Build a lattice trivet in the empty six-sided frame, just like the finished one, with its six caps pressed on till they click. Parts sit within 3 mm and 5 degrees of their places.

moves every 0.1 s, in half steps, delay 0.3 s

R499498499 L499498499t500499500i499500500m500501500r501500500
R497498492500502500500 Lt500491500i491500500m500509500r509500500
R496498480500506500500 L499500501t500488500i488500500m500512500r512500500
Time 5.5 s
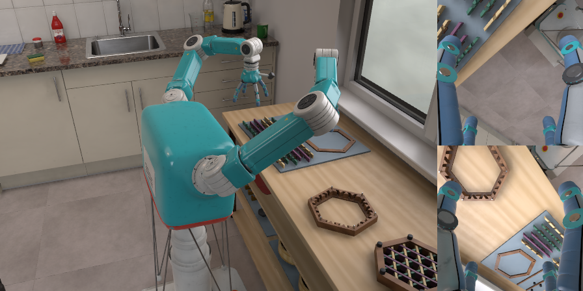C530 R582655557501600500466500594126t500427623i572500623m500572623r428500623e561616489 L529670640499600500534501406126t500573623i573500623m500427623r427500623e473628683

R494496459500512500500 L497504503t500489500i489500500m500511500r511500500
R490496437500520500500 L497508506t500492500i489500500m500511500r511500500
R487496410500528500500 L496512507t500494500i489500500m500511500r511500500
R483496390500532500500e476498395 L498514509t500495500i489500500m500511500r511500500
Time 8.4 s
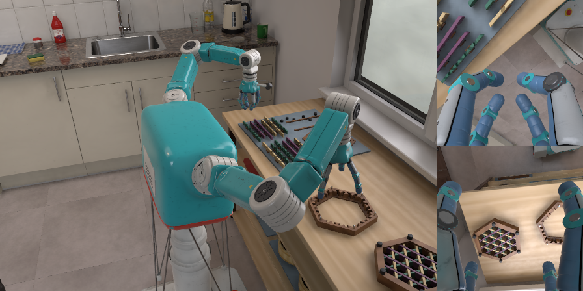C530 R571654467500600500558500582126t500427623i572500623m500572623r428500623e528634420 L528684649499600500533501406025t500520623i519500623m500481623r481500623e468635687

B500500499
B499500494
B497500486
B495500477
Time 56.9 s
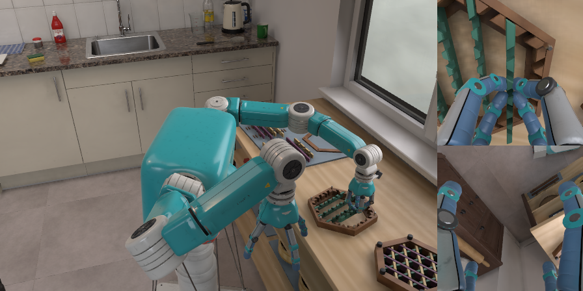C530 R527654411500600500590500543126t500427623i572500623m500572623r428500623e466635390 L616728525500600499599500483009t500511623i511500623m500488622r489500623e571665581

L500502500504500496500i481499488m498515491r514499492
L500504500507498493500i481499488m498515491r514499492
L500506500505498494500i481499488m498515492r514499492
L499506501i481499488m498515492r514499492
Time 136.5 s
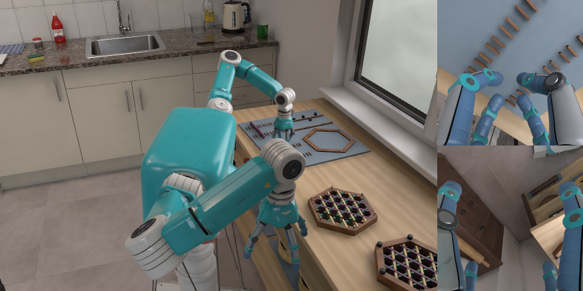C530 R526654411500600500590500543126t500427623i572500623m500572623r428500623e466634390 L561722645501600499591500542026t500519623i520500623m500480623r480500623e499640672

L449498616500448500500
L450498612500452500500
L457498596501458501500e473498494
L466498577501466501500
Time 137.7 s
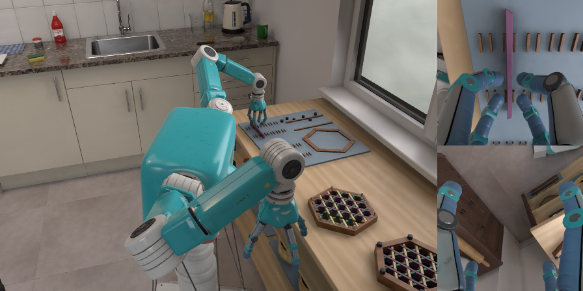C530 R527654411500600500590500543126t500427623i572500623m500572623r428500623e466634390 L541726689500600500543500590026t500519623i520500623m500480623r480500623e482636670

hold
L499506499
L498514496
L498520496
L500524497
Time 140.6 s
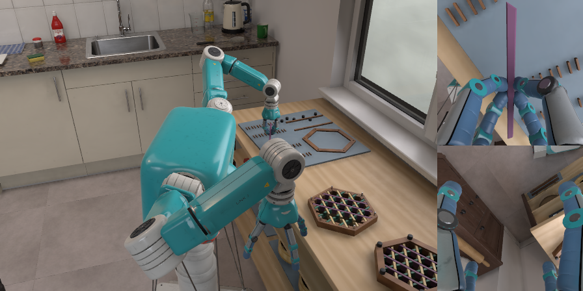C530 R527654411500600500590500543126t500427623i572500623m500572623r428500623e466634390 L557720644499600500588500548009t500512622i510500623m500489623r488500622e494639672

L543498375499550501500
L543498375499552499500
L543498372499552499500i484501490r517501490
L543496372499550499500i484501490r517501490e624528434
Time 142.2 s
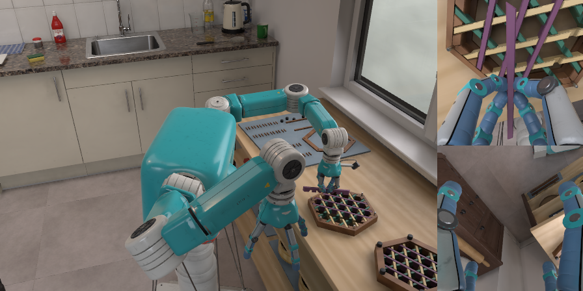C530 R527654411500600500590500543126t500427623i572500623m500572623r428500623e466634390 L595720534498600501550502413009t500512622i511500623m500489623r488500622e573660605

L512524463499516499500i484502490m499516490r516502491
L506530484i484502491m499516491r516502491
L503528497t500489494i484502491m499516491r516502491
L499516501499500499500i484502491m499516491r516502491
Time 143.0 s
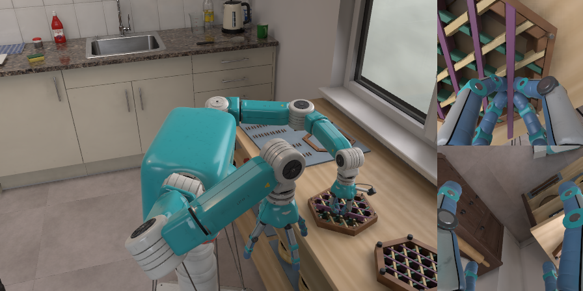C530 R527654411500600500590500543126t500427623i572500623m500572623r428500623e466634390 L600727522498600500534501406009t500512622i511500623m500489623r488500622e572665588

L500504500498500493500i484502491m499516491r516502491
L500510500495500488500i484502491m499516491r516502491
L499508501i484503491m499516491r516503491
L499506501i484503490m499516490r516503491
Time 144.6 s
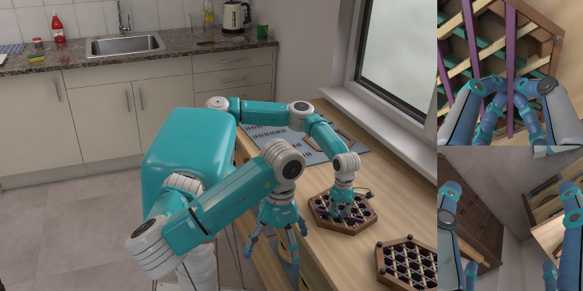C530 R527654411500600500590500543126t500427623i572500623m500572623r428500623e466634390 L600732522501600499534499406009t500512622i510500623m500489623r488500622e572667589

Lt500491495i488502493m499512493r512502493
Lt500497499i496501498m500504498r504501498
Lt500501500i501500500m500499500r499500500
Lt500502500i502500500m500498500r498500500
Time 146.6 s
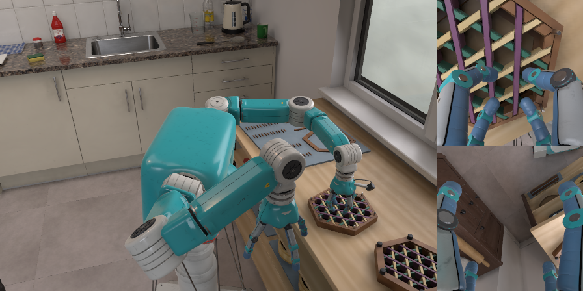C530 R527654410500600500590500543126t500427623i572500623m500572623r428500623e466634390 L601724529501600500536499407042t500528623i528500623m500472623r473500623e573663594

L522498622499490501500e485490600
L522496622500490503500e478492596
L520498624501492501500e475496588
L522498625500492500500e469494585
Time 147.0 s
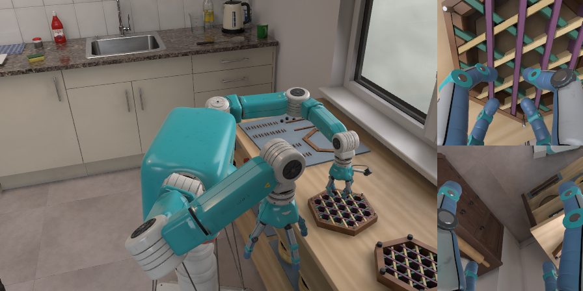C530 R527654411500600500590500543126t500427623i572500623m500572623r428500623e466634390 L605724550501600499541499409042t500528623i528500623m500472623r473500623e571661615

L522498625500490500500
L522496625500490500500
L523496623501492501500
L523496623501492501500
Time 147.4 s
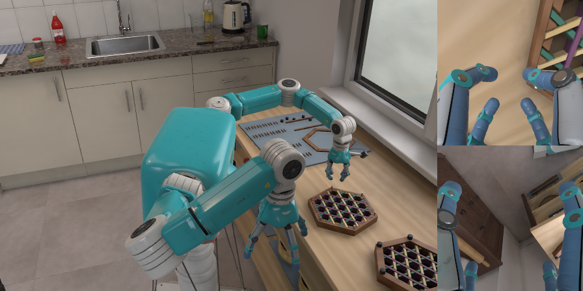C530 R527654411500600500590500543126t500427623i572500623m500572623r428500623e466634390 L611724581500600499548499412042t500528623i528500623m500472623r473500623e564660634

L522498622500492500500
L522498625501490499500
L522498622501490499500
L522498616500492500500
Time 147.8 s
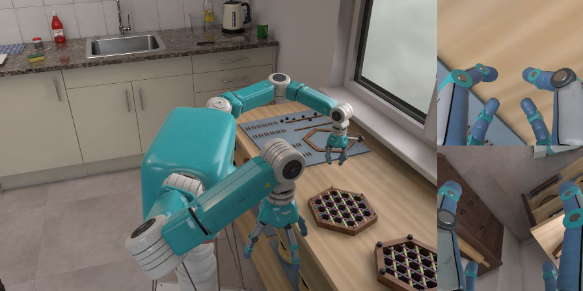C530 R527654411500600500590500543126t500427623i572500623m500572623r428500623e466634390 L616724608500600499553499415042t500528623i528500623m500472623r473500623e557659646

L518496600500494500500
L514498583503494500500
L508504553
L504512531500498500500
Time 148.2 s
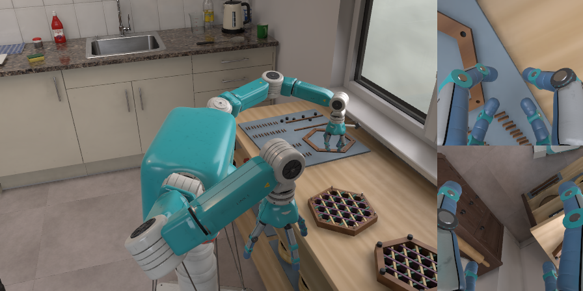C530 R527654411500600500590500543126t500427623i572500623m500572623r428500623e466634390 L620724631500600500558500419042t500528623i528500623m500472623r473500623e552660652

L501514514
L500512503
L500506500
hold
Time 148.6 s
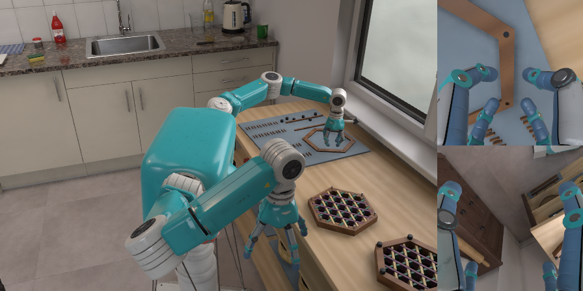C530 R527654411500600500590500543126t500427623i572500623m500572623r428500623e466634390 L621727638500600500559500420042t500528623i528500623m500472623r473500623e551662653

hold
hold
L499510501
L500522503501500501500
L500526503
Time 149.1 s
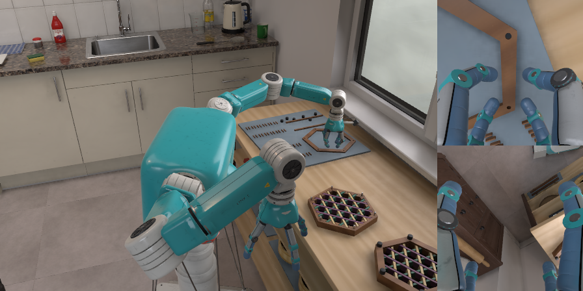C530 R527654411500600500590500543126t500427623i572500623m500572623r428500623e466634390 L621728638500600500559500420042t500528623i528500623m500472623r473500623e551662652

L501524501
L499520501
L499514501
L499508499
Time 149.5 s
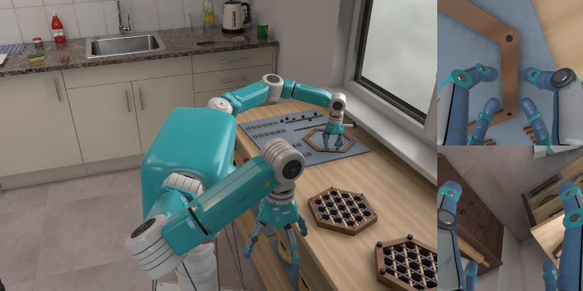C530 R527654411500600500590500543126t500427623i572500623m500572623r428500623e466634390 L622733638499600500559501419042t500528623i528500623m500472623r473500623e552665652

L499504499
hold
hold
Lt500497500i496500500m500504500r503500500
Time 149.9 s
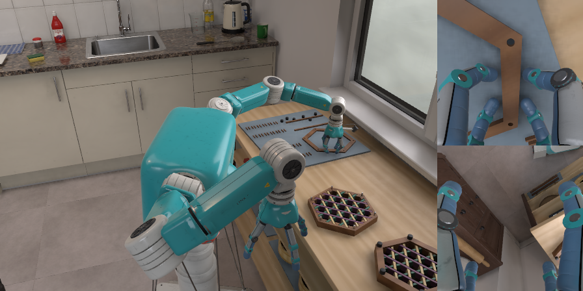C530 R527654411500600500590500543126t500427623i572500623m500572623r428500623e466634390 L622736638499600501559501420042t500528623i528500623m500472623r473500623e552666651

Lt500496500i495500500r504500500
Lt500496500m500505500
Lt500496500i495500500m500505500r504500500
Lt500496500i495500500r504500500
Lt500496500i495500500m500505500r504500500
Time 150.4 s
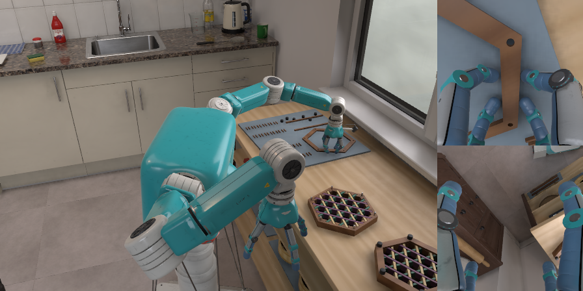C530 R527654411500600500590500543126t500427623i572500623m500572623r428500623e466634390 L622736638499600501559501420035t500524623i524500623m500476623r476500623e552666651

Lt500501500i498500500m500505500r504500500
Lt500496498i493500497m500507497r506500497
Lt500487494i481500491m500518491r518500491
Lt500479489i471500483m500528483r528500483
Lt500479488i471500482m500528482r529500482
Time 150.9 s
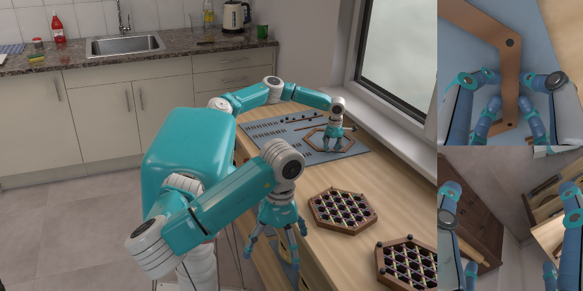C530 R527654411500600500590500543126t500427623i572500623m500572623r428500623e466634390 L621736638499600501559501420029t500521623i521500623m500479623r479500623e552666651

Lt500481489r528500483
hold
hold
L500484500
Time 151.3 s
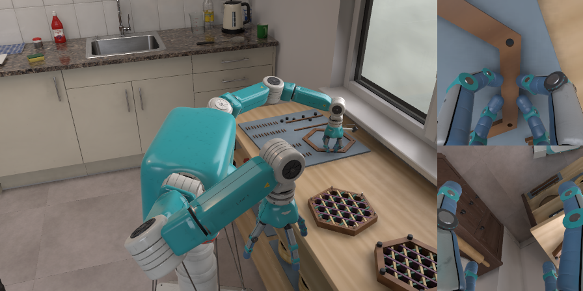C530 R527654411500600500590500543126t500427623i572500623m500572623r428500623e466634390 L621736638500600500559501420023t500517620i520500622m500480622r481500622e552666651

L499466499e500478500
L497444492500502500500
L491434483500506500500
L485444465500512500500
L479462446500520500500
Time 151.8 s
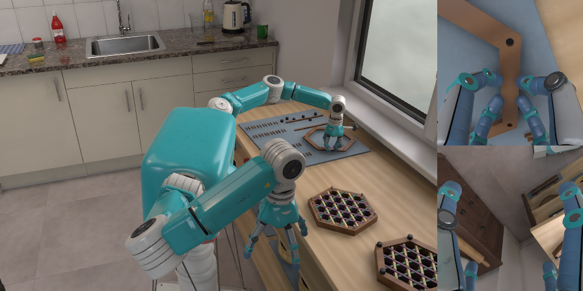C530 R527654411500600500590500543126t500427623i572500623m500572623r428500623e466634390 L621730637499600500559501419023t500517621i520500622m500480622r481500622e552662652

L469480424500528500500
L464492408500532500500
L461496400500536500500
L461498397500538500500
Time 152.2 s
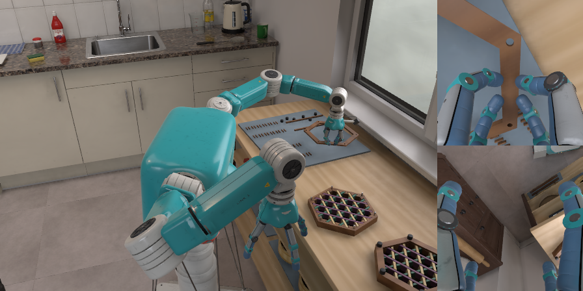C530 R527654411500600500590500543126t500427623i572500623m500572623r428500623e466634390 L617721626499600500547501412023t500517621i520500622m500480622r481500622e551658653

L459498396500538500500
L459496399500536500500
L459496399500536500500e528498466
L461498397499536501500e531496460
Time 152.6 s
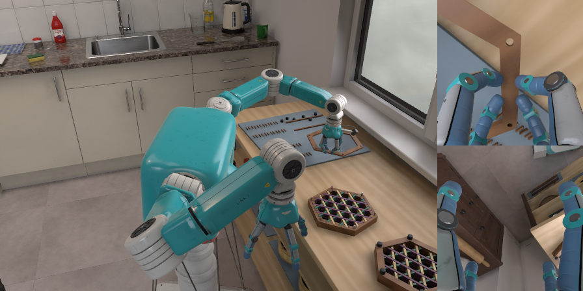C530 R527654411500600500590500543126t500427623i572500623m500572623r428500623e466634390 L610721607500600500524501403023t500517621i520500622m500480622r481500622e554658649

L459498399499536501500
L459496399500536500500
L459496396499538499500
L461498397499538499500
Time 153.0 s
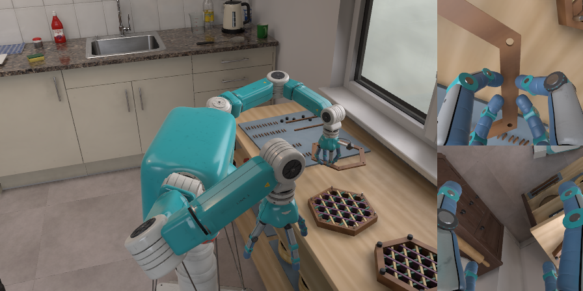C530 R527654410500600500590500543126t500427623i572500623m500572623r428500623e466635390 L601722584499600500497500400023t500517621i519500622m500480622r481500622e560658641

L461498400500536500500
L459496399500536500500
L459496399500536500500
L463496404499534499500
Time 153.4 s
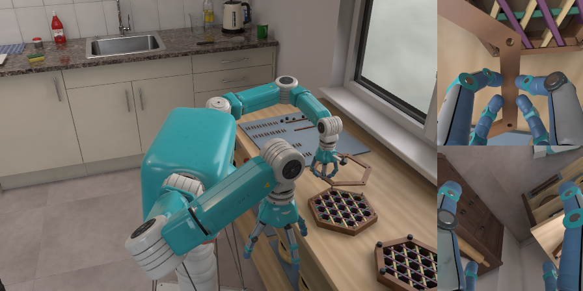C530 R527654411500600500590500543126t500427623i572500623m500572623r428500623e466634390 L593722562500600500468500405023t500517621i519500622m500480622r481500622e568659627

L467498417499530499500
L472498432500524500500
L481502456500516500500
L489510474499510499500
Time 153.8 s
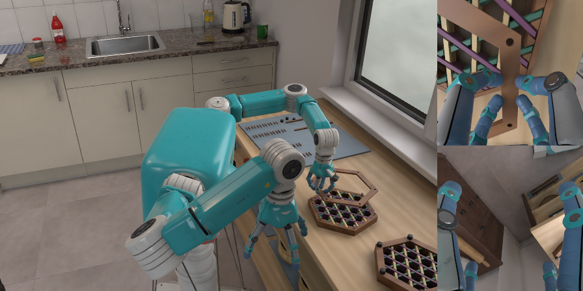C530 R527654410500600500590500543126t500427623i572500623m500572623r428500623e466634390 L585721540499600500445499417023t500517621i519500622m500480622r481500622e572661610

L495512490
L499510499
hold
hold
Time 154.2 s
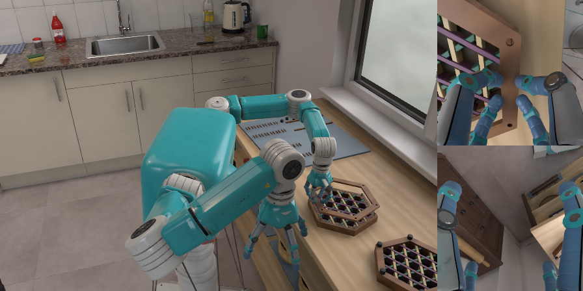C530 R527654411500600500590500543126t500427623i572500623m500572623r428500623e466634390 L581723531500600500436499423023t500517621i519500622m500480622r481500622e573662603

L499496499501500499500
hold
hold
L500506503499502499500
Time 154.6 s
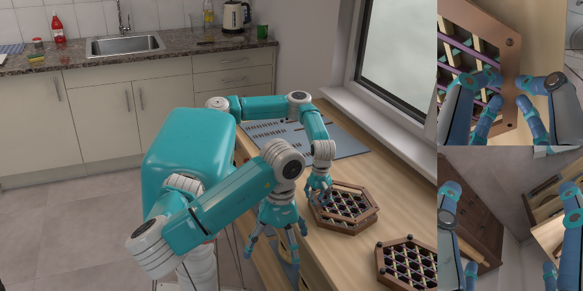C530 R527654411500600500590500543126t500427623i572500623m500572623r428500623e466634390 L581724531500600500436499423023t500517621i519500622m500480622r481500622e573663603

L499514504497502500500
L500512503
L500506500
L497506500
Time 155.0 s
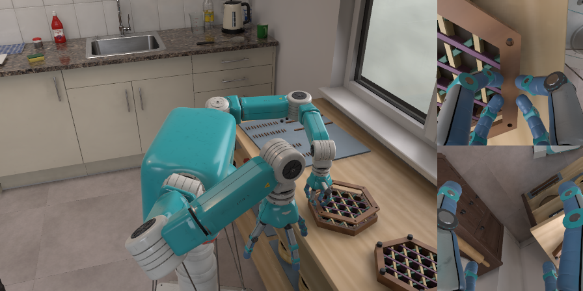C530 R527654411500600500590500543126t500427623i572500623m500572623r428500623e466634390 L581726532500600499435499424023t500517621i519500622m500480622r481500622e573664604

L499506501
L499506501
L499508499
L499508499
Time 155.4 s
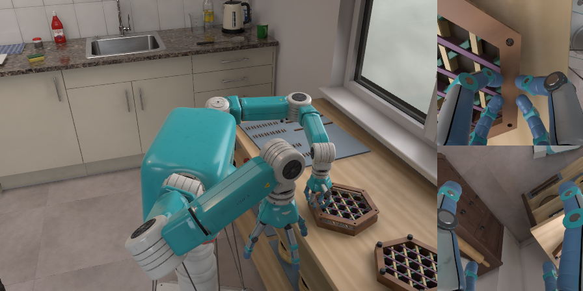C530 R527654410500600500590500543126t500427623i572500623m500572623r428500623e466634390 L581728532500600499435499424023t500517621i519500622m500480622r481500622e573665604

L499506501
L499504501
L500504500
hold
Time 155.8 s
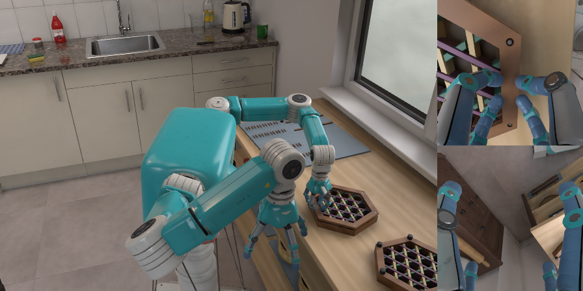C530 R527654411500600500590500543126t500427623i572500623m500572623r428500623e466634390 L581730532500600499435499424023t500517621i519500622m500480622r481500622e573666604

hold
hold
L499498501t500486492i474500484m500525485r525500485
Lt500495497i487500493m500513493r513500493
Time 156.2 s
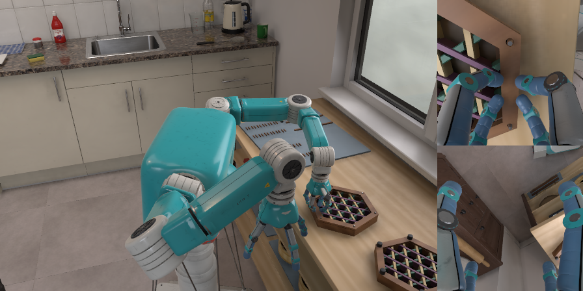C530 R527654411500600500590500543126t500427623i572500623m500572623r428500623e466634390 L581731532500600499435499424023t500517621i519500622m500480622r481500622e573667603

Lt500506502i502500500m500498500r498500500
Lt500510503i508500501m500492501r492500501
Lt500512503i510500501m500490501r491500501
Li509500501m500491501r491500501
Lt500503501i504500501m500496501r496500501
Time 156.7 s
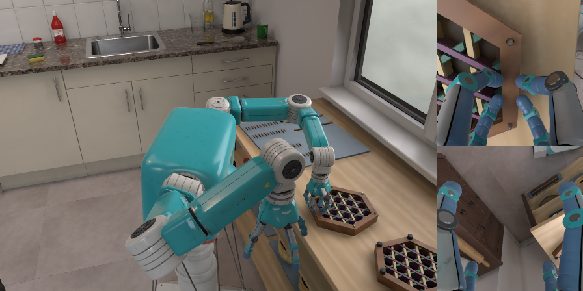C530 R527654411500600500590500543126t500427623i572500623m500572623r428500623e466634390 L581731532500600499435499424033t500524623i523500622m500477622r477500622e573667604

Lt500499499i501500500m500500501r499500500
Lt500499499i499500500m500501500r501500500
Lt500499500
L499492499
L499484499
L497474500
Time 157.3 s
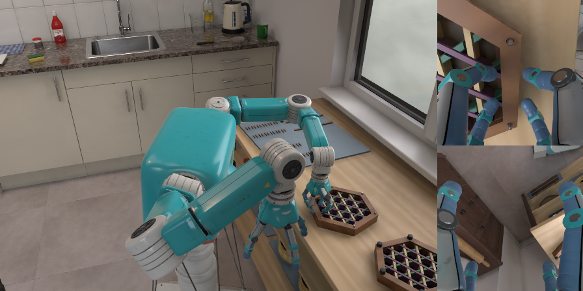C530 R527654411500600500590500543126t500427623i572500623m500572623r428500623e466634390 L581731532500600499435499424042t500528623i528500623m500472623r472500623e573667604

L499462501
L500458500501500499500
L499460499503500500500
L497470500
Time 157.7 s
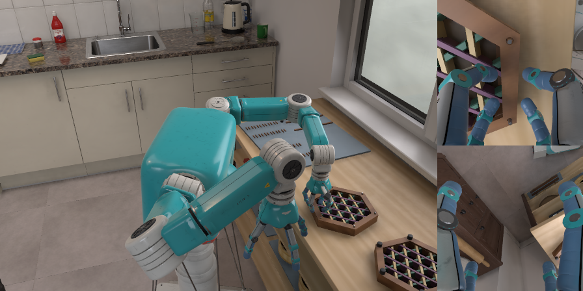C530 R527654411500600500590500543126t500427623i572500623m500572623r428500623e466634390 L581727532500600499435499424042t500528624i528500623m500472623r472500623e573664604

L499484501
hold
hold
hold
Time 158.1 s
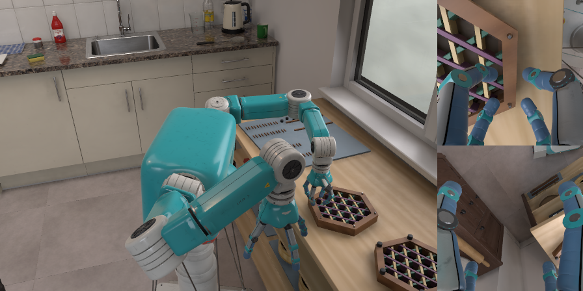C530 R527654411500600500590500543126t500427623i572500623m500572623r428500623e466634390 L581721532500600500435500424042t500528624i528500623m500472623r472500623e573661603

L498498511500496500500t500494500i495500500m500505500r505500500e498492514
L499498528500490500500
L497498554500480500500t500494500i495500500r505500500
L496500580500472500500t500496500i495500500m500505500r505500500
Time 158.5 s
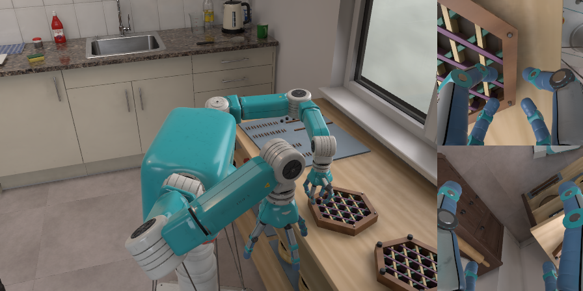C530 R527654410500600500590500543126t500427623i572500623m500572623r428500623e466634390 L581721533500600500436500423040t500527624i527500623m500473623r473500623e573660604

L495498604500464500500t500497499i497500499m500503499r503500499
L495498619500458500500t500490496i487500495m500513495r513500495
L495500628500454500500t500496499i496500499m500504499r504500499
L494500632500454500500t500492496i489500495m500511495r511500495
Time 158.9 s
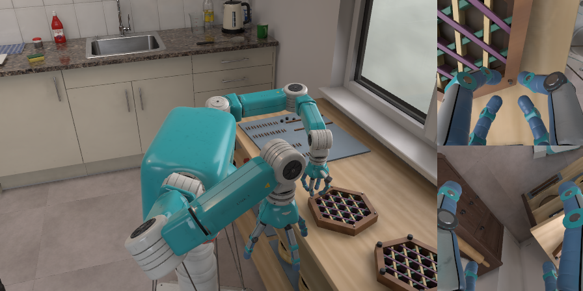C530 R527654411500600500590500543126t500427623i572500623m500572623r428500623e466634390 L581721552500600500456500410026t500519623i521500623m500479623r479500623e570659620

L494498632500454500500t500505502i504500503m500496503r496500503
L494498632501454501500e420480600
L495500631501454501500e414474589
L497500629500454500500i503500501m500497501r497500501
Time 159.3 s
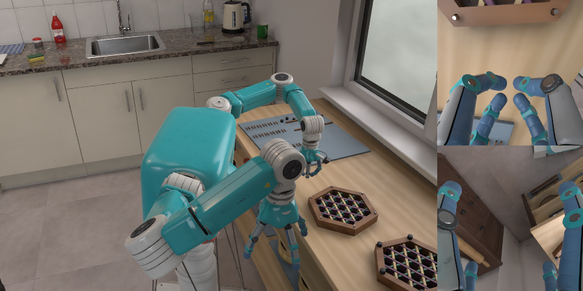C530 R527654411500600500590500543126t500427623i572500623m500572623r428500623e466634390 L580721581501600500490500400016t500515621i514500621m500486621r486500621e557657645

L495500631500454500500
L494500632501454501500
L495498631500454500500
L495498631500454500500
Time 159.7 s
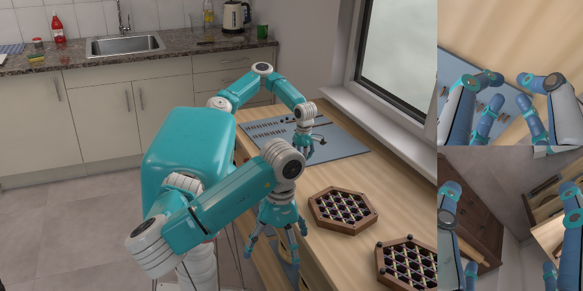C530 R527654411500600500590500543126t500427623i572500623m500572623r428500623e466634390 L579722606500600500521500402024t500519623i519500623m500481623r481500623e537652663

L495500631500454500500
L495500631500454500500
L495500631500454500500
L495500631500454500500
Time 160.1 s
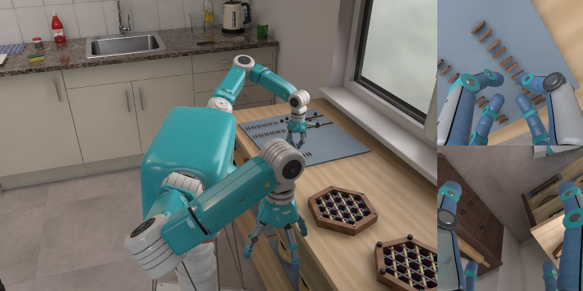C530 R527654411500600500590500543126t500427623i572500623m500572623r428500623e466634390 L578722634500600500553500415025t500519623i519500623m500481623r481500623e519647671

L495500633501454501500
L495500631501454501500
L495498631501454499500
L495498631501454499500
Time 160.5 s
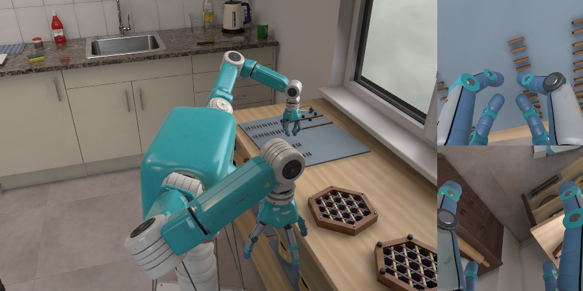C530 R527654411500600500590500543126t500427623i572500623m500572623r428500623e466634390 L577723663500600499579500439025t500519623i519500623m500481623r481500623e510643672

L495500631500454500500
L496500623500458500500
L496498609501462499500
L495500589501468499500
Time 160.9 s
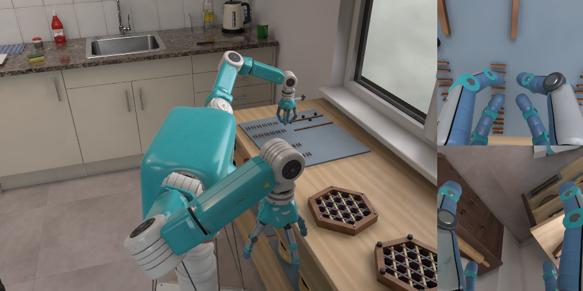C530 R526654411500600500590500543126t500427623i572500623m500572623r428500623e466634390 L576723691500600499595500470025t500519623i519500623m500481623r481500623e511645673

L496508561501478501500
L499518537501488501500
L500522518e518512495
L500520506501498499500
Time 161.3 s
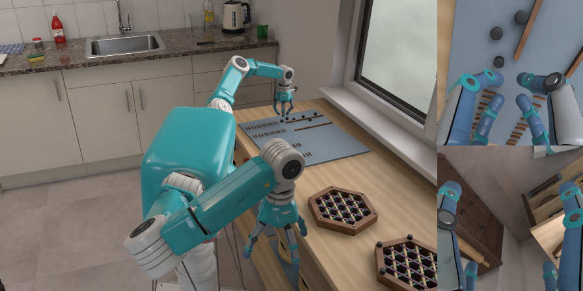C530 R527654411500600500590500543126t500427623i572500623m500572623r428500623e466634390 L575724712500600500600500494025t500519623i519500623m500481623r481500623e517651672

L500508500
L497502500
hold
hold
